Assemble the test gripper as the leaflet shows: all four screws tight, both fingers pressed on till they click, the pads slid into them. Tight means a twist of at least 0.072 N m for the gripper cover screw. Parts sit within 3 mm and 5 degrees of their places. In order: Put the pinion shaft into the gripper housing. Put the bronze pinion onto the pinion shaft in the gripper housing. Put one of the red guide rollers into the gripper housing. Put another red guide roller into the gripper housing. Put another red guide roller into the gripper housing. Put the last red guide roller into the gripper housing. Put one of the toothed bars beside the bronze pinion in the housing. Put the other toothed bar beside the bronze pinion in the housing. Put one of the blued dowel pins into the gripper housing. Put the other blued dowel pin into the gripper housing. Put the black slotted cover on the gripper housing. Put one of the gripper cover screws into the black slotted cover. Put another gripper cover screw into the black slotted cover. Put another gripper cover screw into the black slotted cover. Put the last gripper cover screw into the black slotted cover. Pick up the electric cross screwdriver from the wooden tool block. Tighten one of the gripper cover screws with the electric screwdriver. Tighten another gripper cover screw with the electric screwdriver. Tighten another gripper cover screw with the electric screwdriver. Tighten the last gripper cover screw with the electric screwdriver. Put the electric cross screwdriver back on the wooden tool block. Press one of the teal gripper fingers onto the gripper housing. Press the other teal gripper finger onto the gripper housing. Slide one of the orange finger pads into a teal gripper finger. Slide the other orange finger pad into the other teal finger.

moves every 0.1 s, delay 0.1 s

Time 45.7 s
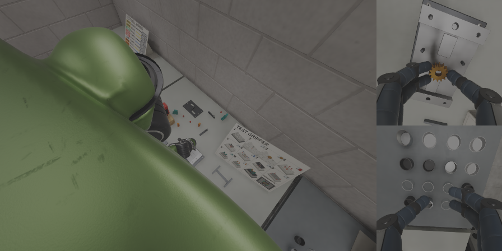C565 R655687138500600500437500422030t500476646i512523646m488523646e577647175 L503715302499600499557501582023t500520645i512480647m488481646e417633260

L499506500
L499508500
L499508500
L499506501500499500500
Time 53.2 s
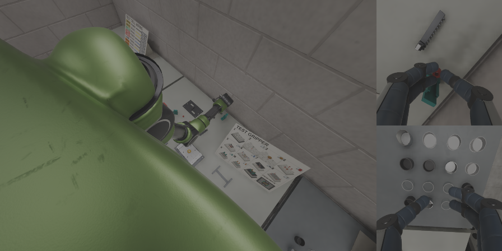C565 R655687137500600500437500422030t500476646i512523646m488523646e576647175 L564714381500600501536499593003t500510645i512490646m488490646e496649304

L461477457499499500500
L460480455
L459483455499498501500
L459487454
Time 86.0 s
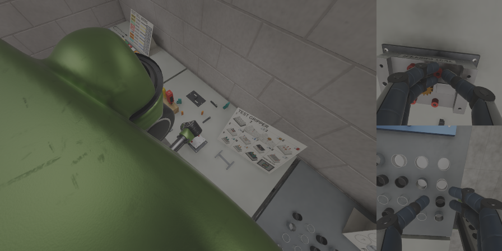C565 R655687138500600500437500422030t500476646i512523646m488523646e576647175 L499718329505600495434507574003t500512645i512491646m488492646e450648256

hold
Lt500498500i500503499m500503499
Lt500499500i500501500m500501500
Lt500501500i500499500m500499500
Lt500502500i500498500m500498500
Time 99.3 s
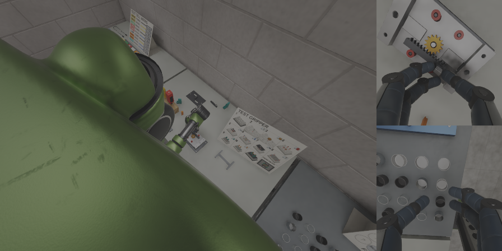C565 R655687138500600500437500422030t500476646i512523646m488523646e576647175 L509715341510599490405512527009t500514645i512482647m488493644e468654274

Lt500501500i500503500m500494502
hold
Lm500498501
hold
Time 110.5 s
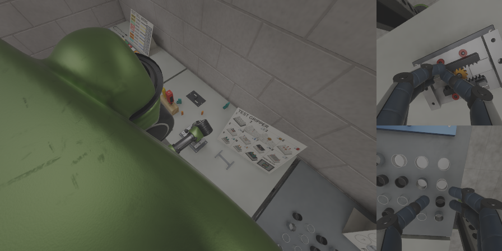C565 R655687138500600500437500422030t500476646i512523646m488523646e576647175 L510712322485596478481519596000t500509645i512501643m488489647e453651266

L500501501
L499501501500500499500
L497501499503500496500
L496501498506500493500
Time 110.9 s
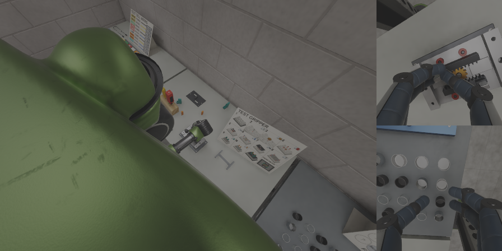C565 R655687138500600500437500422030t500476646i512523646m488523646e576647175 L511713322485596478481519596000t500509645i512501643m488489647e453651266

L494501496508500491500
L494501496509500490500
L494501496508500491500
L496502498506500493500
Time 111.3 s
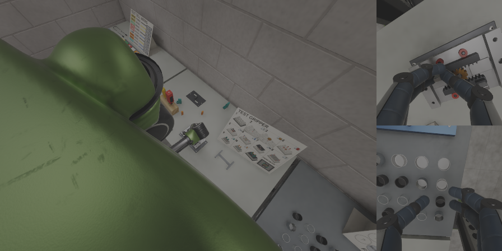C565 R655687138500600500437500422030t500476646i512523646m488523646e576647175 L509713321495599487483512598000t500509645i512501643m488489647e445648260

L498503499
L499504500
hold
hold
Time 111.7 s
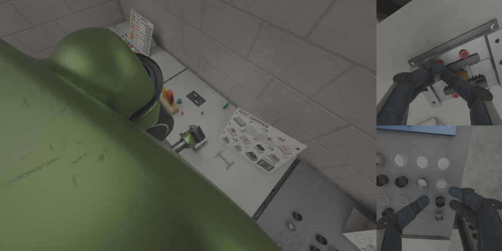C565 R655687138500600500437500422030t500476646i512523646m488523646e576647175 L509715321500600491483509598000t500509645i512501643m488489647e442647259

L499500501
hold
hold
Lt500494498i500502499m500511496
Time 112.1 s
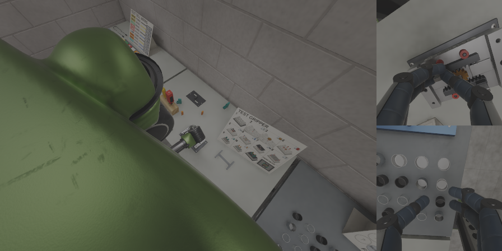C565 R655687138500600500437500422030t500476646i512523646m488523646e576647175 L509715321500600491483509598000t500509645i512501643m488489647e443647259

Lt500499500i500501500m500501500
L499500500t500501500i500499500m500499500
Lt500502500i500497500m500497500
Lt500504500i500496500m500497500
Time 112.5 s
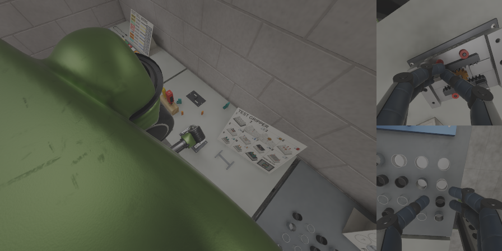C565 R655687138500600500437500422030t500476646i512523646m488523646e576647175 L509715321500600491483509598000t500511645i512500643m488487648e443647259

Lt500505500i500490501m500496499
Lt500506500i500489502
Lt500503500i500490502m500499499
Li500493502m500501500
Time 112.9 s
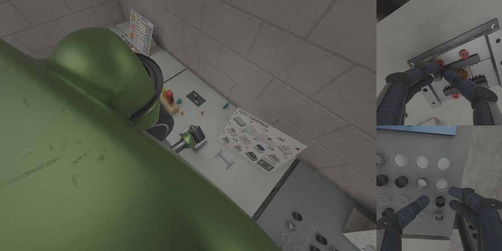C565 R655687138500600500437500422030t500476646i512523646m488523646e576647175 L509715321500600491483509598012t500516645i512491644m488483647e443647259

Lm500501500
hold
Li500498501
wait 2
L499492501
L499482501i500501500
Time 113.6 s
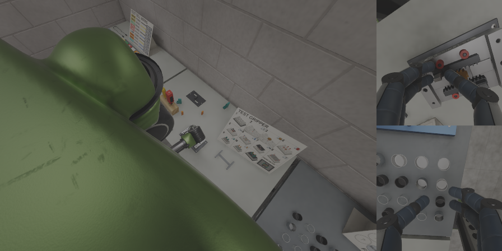C565 R655687138500600500437500422030t500476646i512523646m488523646e576647175 L509715321500600491483509598015t500517645i512485647m488484647e443647259

L498471501500499500500t500496499i500503499m500503499
L497463502500498500500t500500501i500501500m500501500
L495452507500496500500t500497499i500502499m500503499
L491444513500495500500t500501500i500499500m500500501
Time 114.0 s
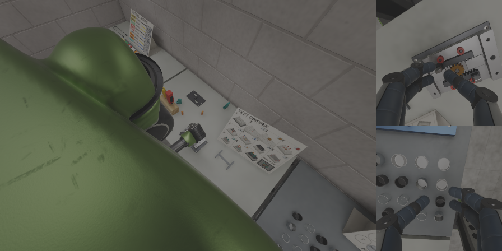C565 R655687138500600500437500422030t500476646i512523646m488523646e576647175 L509704322500600491482509598012t500515645i512486646m488485646e443647258

L485442522500494500500
L479445530500493501500
L472453537500491501500
L467461543500490501500
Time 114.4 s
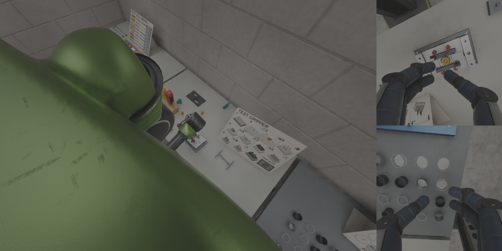C565 R655687138500600500437500422030t500476646i512523646m488523646e576647175 L505686328501600491475509596013t500516645i512486646m488485647e449648257

L461471547500490501500
L456479548501490502500
L452487548501490502500
L450492547501489502500
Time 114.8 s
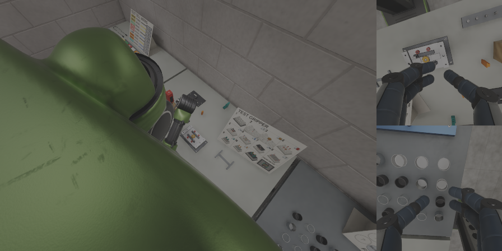C565 R655687138500600500437500422030t500476646i512523646m488523646e576647175 L490674346502600492462508592013t500516645i512485646m488485647e466653264

L448498545500489501500
L446503543500489501500
L445509541501489502500
L444514539501489502500
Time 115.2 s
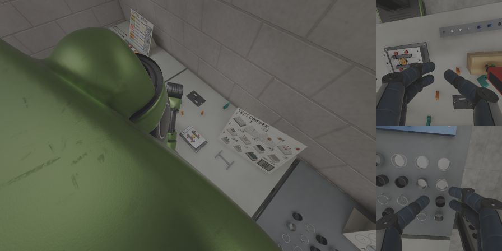C565 R655687138500600500437500422030t500476646i512523646m488523646e576647175 L472673361502600491450508586013t500516645i512485646m488485647e473655276

L445521535501490502500
L446528532501490501500
L450538527501490501500
L454546522501491502500
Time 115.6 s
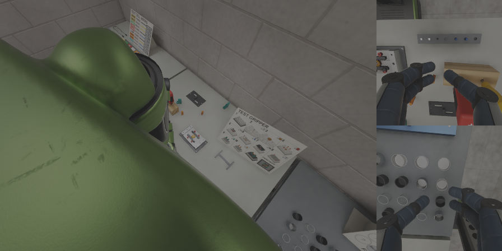C565 R655687138500600500437500422030t500476646i512523646m488523646e576647175 L454680374502600492440507579013t500516645i512485646m488485647e473655285

L462554517500492502500
L469559513501493501500
L477564509501493501500
L484565505501494501500
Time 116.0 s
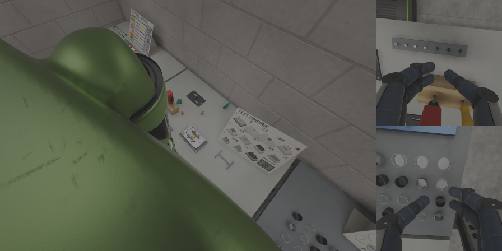C565 R655687138500600500437500422030t500476646i512523646m488523646e576647175 L442696379502600492433507574013t500516645i512485646m488485647e472654288

L491558503501496501500
L496547501501497501500
L498529500
L499514500
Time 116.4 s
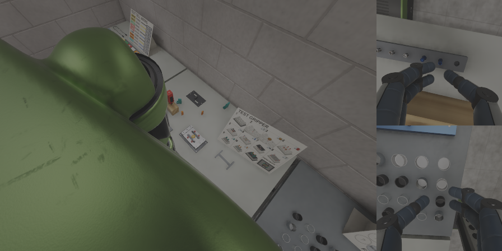C565 R655687138500600500437500422030t500476646i512523646m488523646e577647175 L437718381502600493428506569013t500516645i512485646m488485647e471654290

hold
hold
L500500499
L500501499
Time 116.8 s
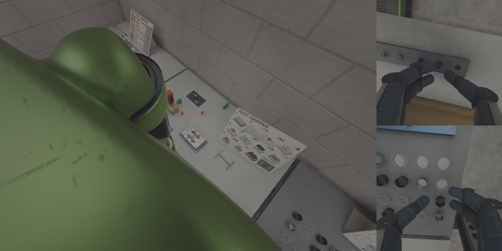C565 R655687138500600500437500422030t500476646i512523646m488523646e576647175 L437720381501600493428506569013t500516645i512485646m488485647e471654290

L500505500
L500509500
L500511500
L499511500
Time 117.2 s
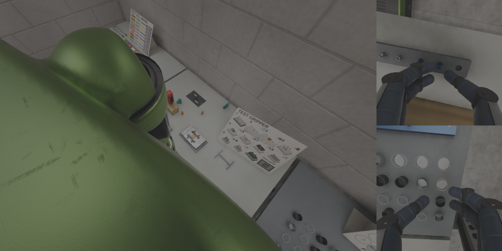C565 R655687138500600500437500422030t500476646i512523646m488523646e576647175 L438722381501600493428506569013t500516645i512485646m488485647e471654290

L499508500
hold
hold
L499500500
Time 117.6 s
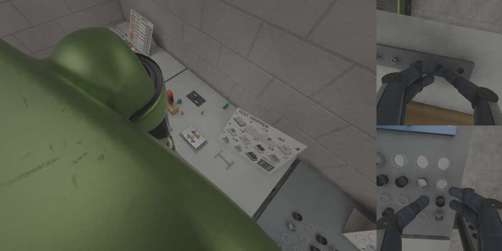C565 R655687138500600500437500422030t500476646i512523646m488523646e576647175 L438725381501600493428506569013t500516645i512485646m488485647e471654290

Lt500496500i500504500m500506499
hold
Lt500496500m500506499
Lt500496500i500504500m500505500
Lt500496500i500504500m500504500
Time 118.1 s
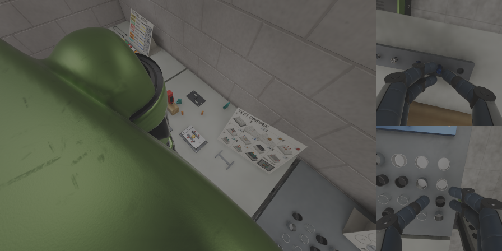C565 R655687138500600500437500422030t500476646i512523646m488523646e576647175 L438725381501600493428506569006t500512645i512489646m488491646e471654291

Lt500496500i500504500m500504500
Lt500499500i500501500m500501500
Lt500497498i500503498m500502499
Lt500496498i500504498
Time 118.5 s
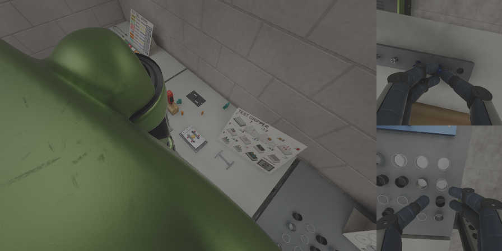C565 R655687138500600500437500422030t500476646i512523646m488523646e576647175 L438725381501600493428505569000t500510646i512490647m488495646e471654291

Lt500495498i500505498m500503499
hold
Li500505498
Li500506498
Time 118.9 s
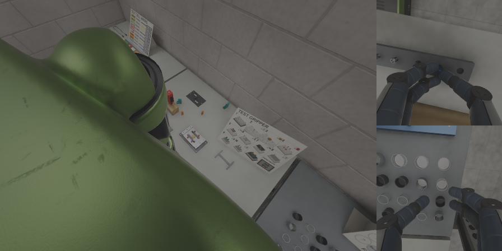C565 R655687138500600500437500422030t500476646i512523646m488523646e576647175 L438725381501600493428505569000t500508645i512490646m488497645e471654291

hold
hold
L499495500
L499490500
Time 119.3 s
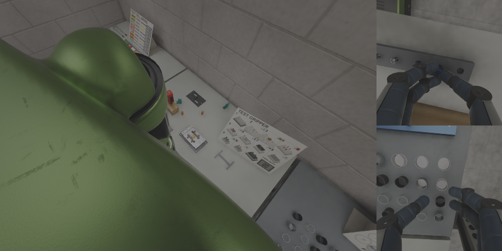C565 R655687138500600500437500422030t500476646i512523646m488523646e576647175 L438725381501600493428505569000t500508645i512491646m488497645e471654290

L500483499
L503478497500499499500
L513472492500497499500
L525468485499496500500
